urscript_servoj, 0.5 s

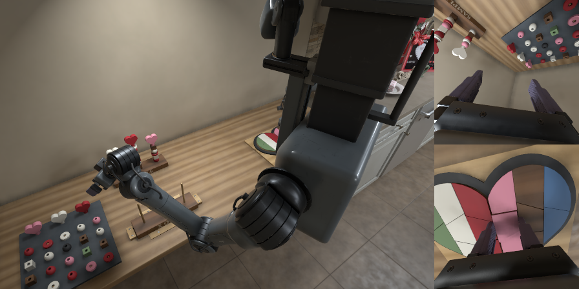R joints 83 95 -107 103 -67 -4 -62, 300 -568 42, 0 0 -100, -35 -94 0, 46. L joints 28 -5 18 121 -25 -103 21, 578 332 298, 70 11 -71, -27 95 -12, 94. Torso joints 549. Base. Camera -63 548 903, 46 -61 -64, -80 -59 -1
servoj([1.4489, 1.6543, -1.8613, 1.8014, -1.1676, -0.0777, -1.0854]) # right
rq_move(130) # right
servoj([0.4949, -0.0864, 0.3212, 2.1057, -0.4357, -1.7981, 0.3738]) # left
rq_move(0) # left
set_torso([0.549])
set_base([0.000, 0.000, 0.0000])

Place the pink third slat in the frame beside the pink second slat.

servoj([1.4477, 1.6542, -1.8607, 1.8013, -1.1671, -0.0777, -1.0891]) # right
rq_move(89) # right
